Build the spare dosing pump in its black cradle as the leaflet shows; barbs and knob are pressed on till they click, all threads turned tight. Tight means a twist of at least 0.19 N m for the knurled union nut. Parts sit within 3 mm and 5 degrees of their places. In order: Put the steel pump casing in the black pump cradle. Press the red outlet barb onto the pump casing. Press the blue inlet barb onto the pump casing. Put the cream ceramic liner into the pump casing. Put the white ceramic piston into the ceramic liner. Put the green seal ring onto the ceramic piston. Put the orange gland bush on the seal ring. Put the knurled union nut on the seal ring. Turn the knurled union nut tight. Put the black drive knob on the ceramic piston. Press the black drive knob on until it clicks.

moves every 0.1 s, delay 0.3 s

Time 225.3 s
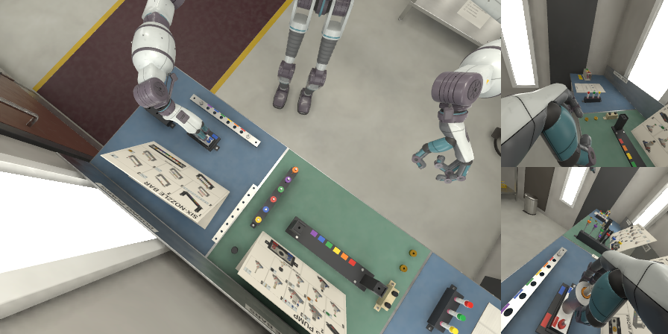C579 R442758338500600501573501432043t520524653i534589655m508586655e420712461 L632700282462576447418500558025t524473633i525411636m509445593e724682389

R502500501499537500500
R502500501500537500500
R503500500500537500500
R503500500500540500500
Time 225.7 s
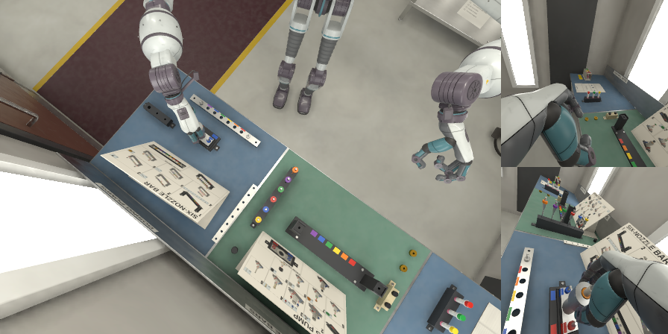C579 R442758339501600501524500403043t520524653i534588655m508586654e416710473 L632700282462576447418500558025t524473633i525411636m509445593e724682389

R504500499500542500500
R504500499500546501500
R504500498501551501500
R504500498501549501500
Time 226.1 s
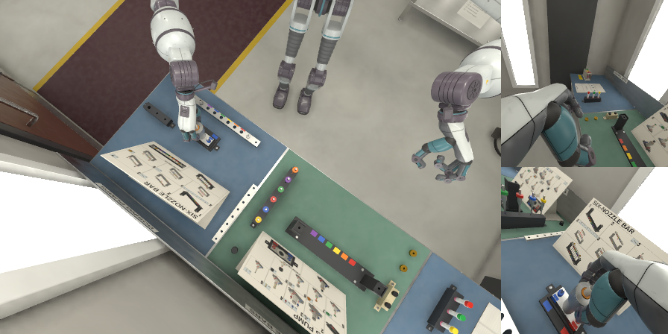C579 R442758339502600500468501405043t519524653i534588655m508586655e417713475 L631700282463576447418500558025t524473633i525411636m509445593e724682389

R504500497501541501500t507517497i498491498
R504500497501529501500t504509499i499495499m500497499
R504500497501516501500t501500500i501500500m500499500e511506479
R503500498501501500500t500499500i501500500m500501500
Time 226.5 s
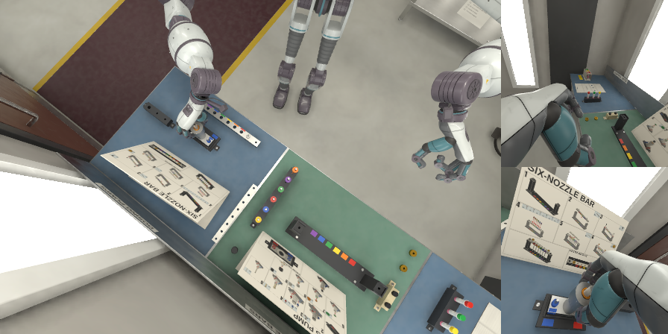C579 R442758339502600499414501448043t518523653i534588655m508586655e425724462 L632700282463576447418500558025t524473633i525411636m509445593e724682389

R503500498501485500500t501499500i500501500
R502501499500470500500t500499500m500499499
R501501500499459500500t500498500i500501500m500499499
R500500501499454499500t501495500i500505500m500503499e477473539
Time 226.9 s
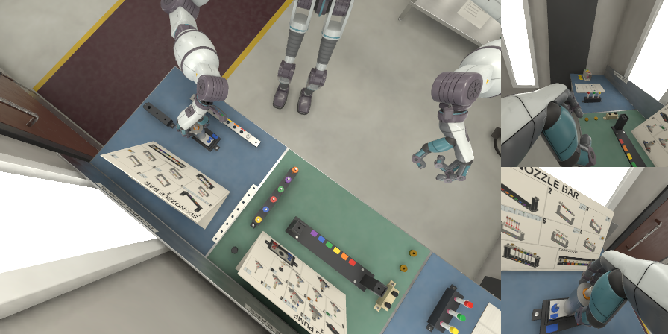C579 R442758338501600500408501462046t518522653i535589655m508589655e429727455 L632700282463576447418500558025t524473633i525411636m509445593e724682389

R500499501499452499500t502496500i500506500m501507500
R500499500498454498500t502498500m502507500e483471528
R499500500498458498500t502502500m501504500
R498499500498461498500m501500500
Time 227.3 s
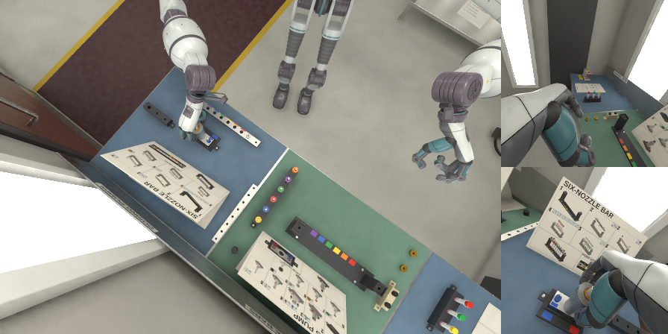C579 R443758338500600501446501416052t519519653i534592655m508591654e421719467 L632700282462576447418500558025t524473633i525411636m509445593e724682389

R499500500499462498500m500499500
R499499500499463499500
R499500500499464499500
R499500499499463499500
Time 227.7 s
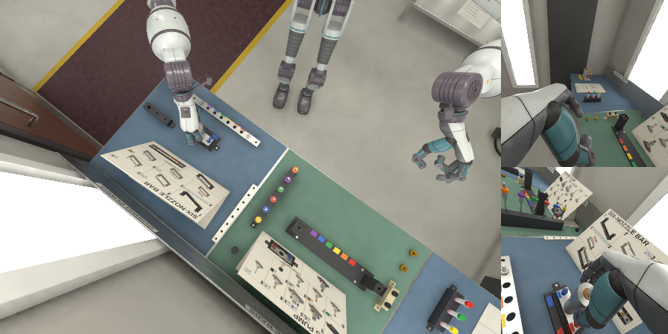C579 R443758339500600500505500400056t521520653i534595655m509596655e416710475 L632700282463576447418500558025t524473633i525411636m509445593e724682389

R500500499500462499500
R500500499500458499500
R500500499500454499500e512505456
R500500499500452500500
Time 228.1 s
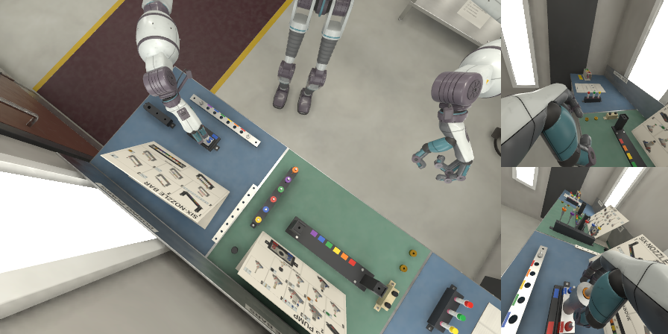C579 R442758339500600499557499418055t521520653i534595655m509596655e417710471 L632700282463576447418500558025t524473633i525411636m509445593e724682389

R501499499501452500500t500501500i499497500m500499500
R501499499501457500500t500505500i499494500m500495500
R501499499501464500500i500493500
R501499500501478501500t500505500i500493500m500495500
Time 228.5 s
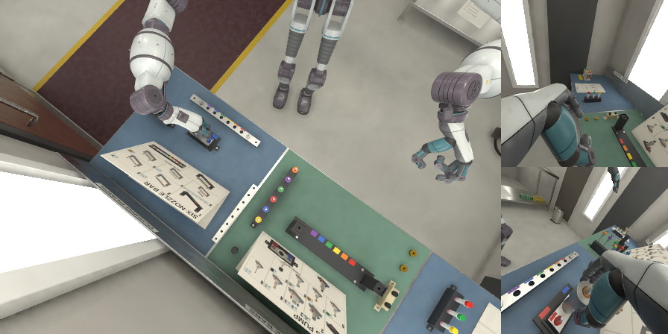C579 R442759338501600498596498472055t521520653i534595655m509596655e422712455 L632700282463576447418500558025t524473633i525411636m509445593e724682389

R500499500501494501500t500499500i500499499m500495500
Rm500495500
Rm500495500
Rt501506499i500495499m500498499
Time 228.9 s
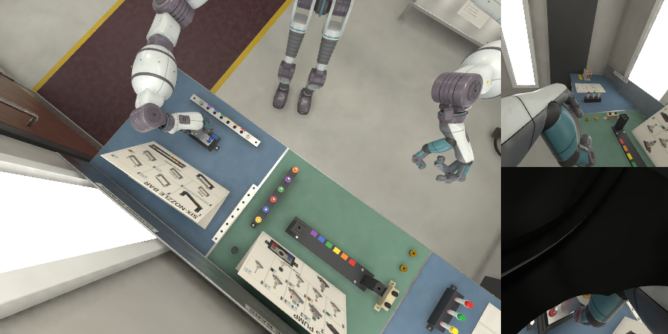C579 R443758338502600499599499514047t521523653i534590655m509590655e428712439 L632700281463576447418500558025t524473633i525411636m509445593e724682389

Rt501512498i499492499m500496498
R499500500501501500500t501517497i499490499m500493497
R499500501501510500500
R500500501500521500500e490500523
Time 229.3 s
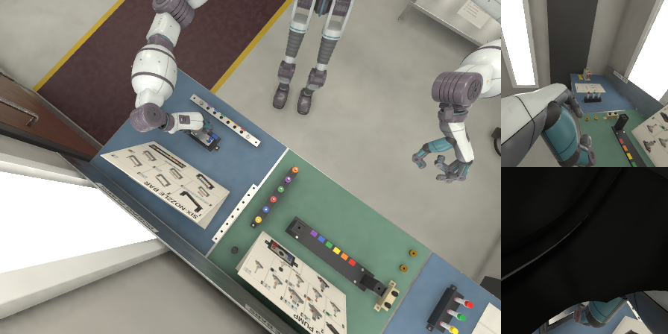C579 R443758338501600499599499513045t521523653i534590654m509588655e428711439 L632700282463576447418500558025t524473633i525411636m509445593e724682389

R500500501500535500500t502515498
R499500501500547500500
R500501502500551500500
R500500502500549500500
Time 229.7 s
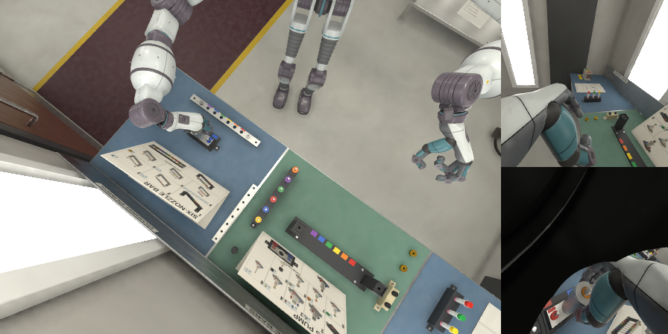C579 R442758338501600500600499491043t520525653i534589655m509587654e426712443 L632700282462576447418500558025t524473633i525411636m509445593e724682389

R501500501499545499500e485489544
R501501501499540499500
R502501501499537500500e494495526
R502501501500537500500
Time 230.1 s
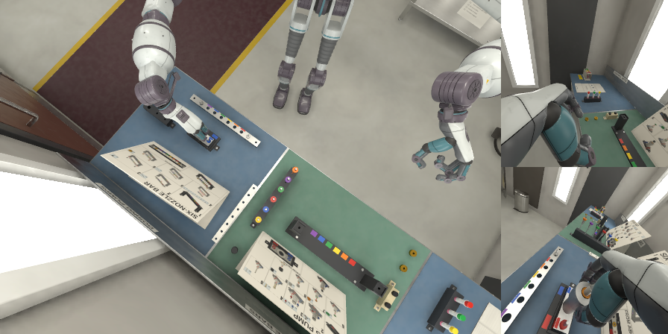C579 R442758338501600501568501427043t519524653i534589655m509587654e419711463 L632700282462576447418500558025t524473633i525411636m509445593e724682390

R502501501500537500500t505516497
R502501500500537500500
R503501500500538500500
R503501500500541501500
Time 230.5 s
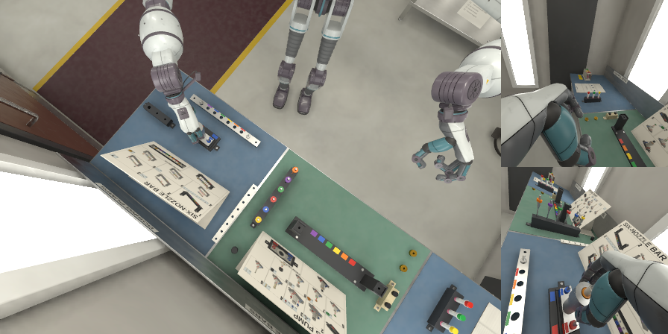C579 R442758339502600501519500402043t519524653i534589655m509587654e416708474 L632700282462576447418500558025t524473633i525411636m509445593e724682389

R504501499501543501500
R504501499501548501500
R504501498501551501500
R504501497502546501500
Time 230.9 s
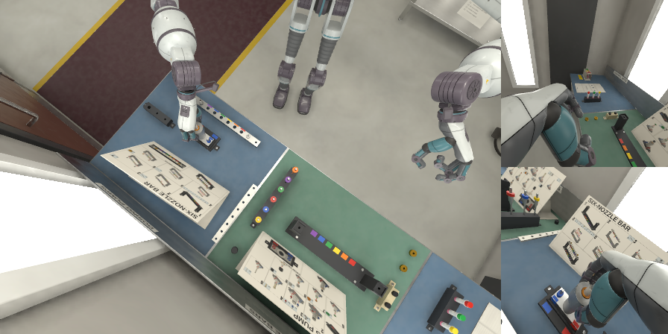C579 R442758339502600500462500408043t519524653i534589655m509587654e417711474 L631700282463576447418500558025t524473633i525411636m509445593e724682389

R504500497502537501500t505513498i499493498m500496499
R504500497502524501500t502505500i500497500m500498500
Rt501500500i500501500m500499500
R503501498501494500500t501499500m500500499
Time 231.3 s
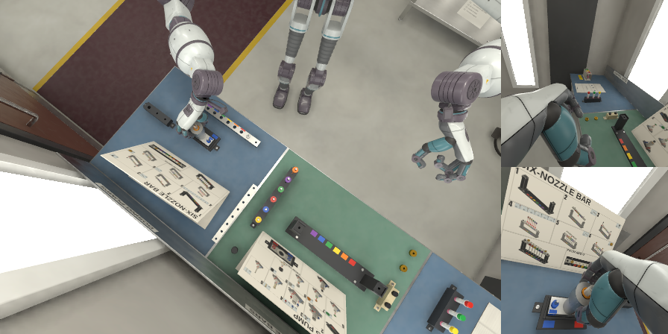C579 R442758339502600499412501453043t519524653i534589655m509587654e425723461 L632700282463576447418500558025t524473633i525411636m509445593e724682389

R503501498500479500500t502499500i500501500m500500499e488489517
R501501499500466500500t501499500i500501500m500500499
R501501500499456499500t501497500i500503500m501501500
R500500501499452499500t501496500i500505500m501505500
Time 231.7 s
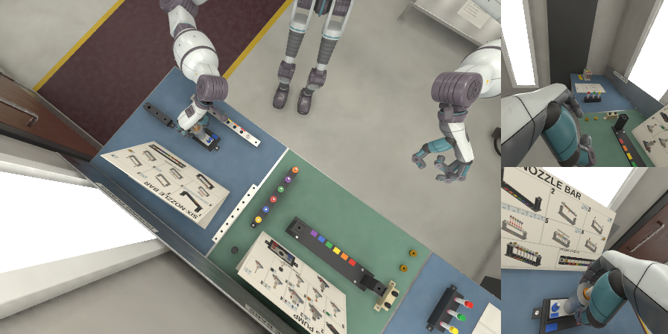C579 R442758338501600500409501458047t519522653i534590655m509590654e428726455 L632700282463576447418500558025t524473633i525411636m509445593e724682389

R499499502498452499500m500506501e482472534
R499499501498456498500t501499500e484469525
R499499500498459498500t501502500m500501500
R498500500499462499500t501502500
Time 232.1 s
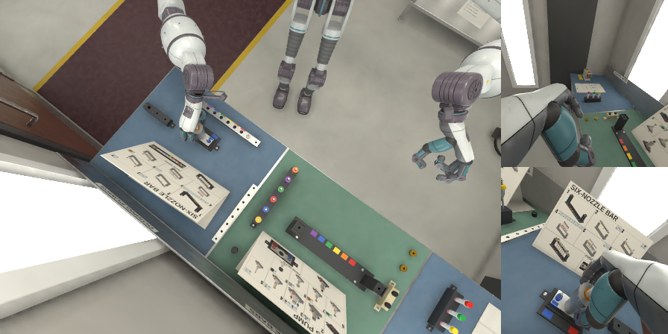C579 R443759338500600501453501412054t520519653i534594655m510593654e420717469 L632700282462576447418500558025t524473633i525411636m509445593e724682389

R498501500499463499500m500499500
R499499499499464498500
R499500499500464498500 L500500500
R499499499500463499500
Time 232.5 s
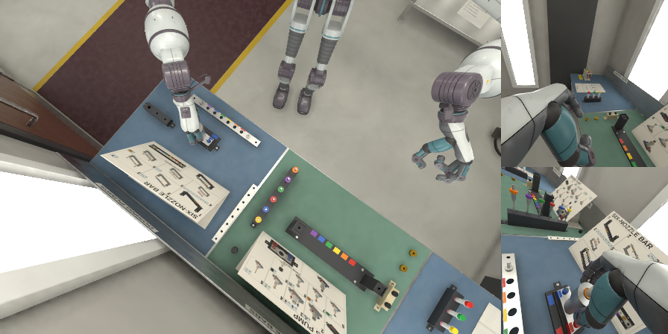C579 R443759339500600500511500401055t521520653i534595655m509595654e415708475 L632700282463576447418500558025t524473633i525411636m509445593e724682389

R500500499500462499500
R500500500500458499500
R501500499500454500500
R501500499500452500500e516502449
